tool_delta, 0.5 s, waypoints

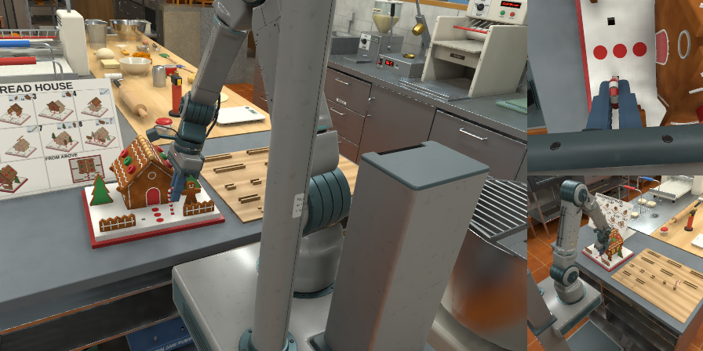R -178 523 874, -23 96 -12, -45 1 89, 6. Base. Camera 603, 4 46 89, 100 -8 0

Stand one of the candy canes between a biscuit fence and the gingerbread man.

R499500505498499500494 B500500500
